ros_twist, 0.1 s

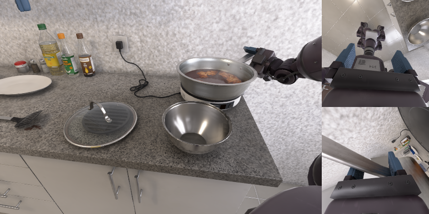R 535 -730 1105, 100 1 0, 0 59 -81, 61. L 460 -10 1333, 0 0 -100, 0 -100 0, 94. Camera 190 -54 1343, 65 -49 -58, -60 -80 0

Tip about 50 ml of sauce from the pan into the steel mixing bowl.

right_twist: {linear: {x: 0.019, y: 0.046, z: 0.002}, angular: {x: 0.02, y: -0.04, z: 0.52}}
right_gripper: {position: 0.052}
left_twist: {linear: {x: 0.000, y: 0.000, z: 0.000}, angular: {x: 0.00, y: 0.00, z: 0.00}}
left_gripper: {position: 0.094}
